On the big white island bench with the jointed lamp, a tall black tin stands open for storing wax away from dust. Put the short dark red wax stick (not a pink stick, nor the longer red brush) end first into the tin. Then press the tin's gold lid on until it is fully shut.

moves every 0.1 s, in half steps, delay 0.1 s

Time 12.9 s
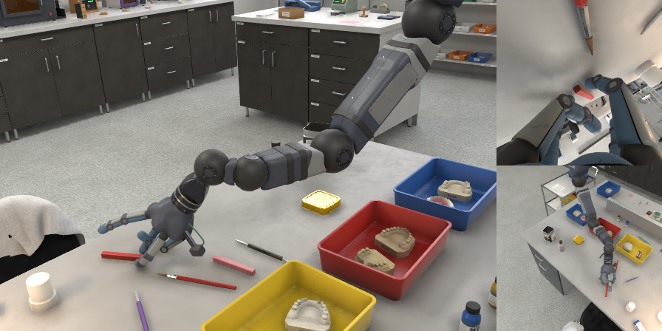C524 R440645467436577498423436498054t500528601i522500647m500598641r478501647e541600489

Ri493498500r507498500
Ri492498499r508498499
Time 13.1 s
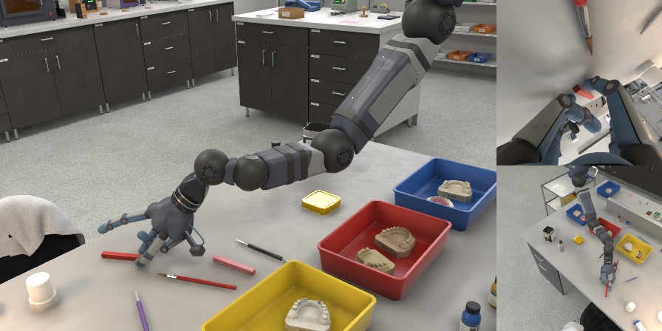C524 R440645467436577498423436498054t500528601i519501648m500598641r481501648e541600489

Ri491498498r509497498
Ri491498498r508497498
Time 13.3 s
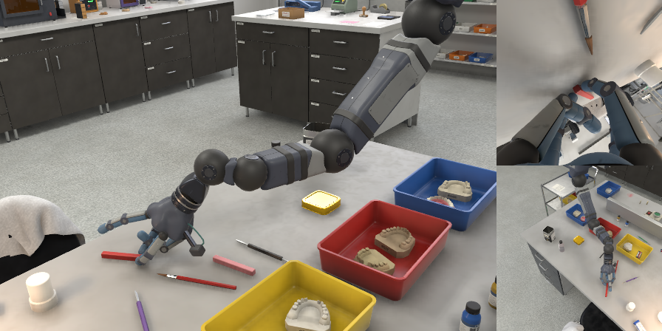C524 R440645467436577498423436498054t500528601i514500648m500598641r486500648e541600489

hold
hold
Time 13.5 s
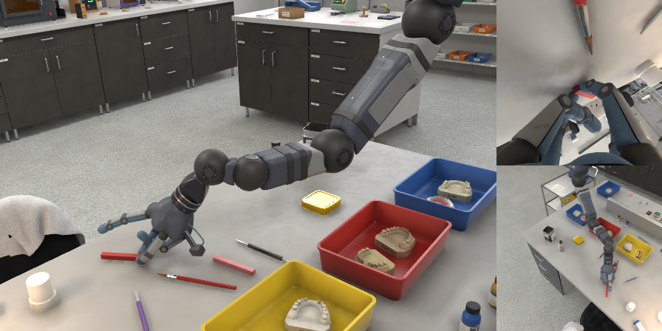C524 R440645467436577498423436498054t500528601i512500648m500598641r487500648e541600489

hold
R502502502
R502496502e500492500
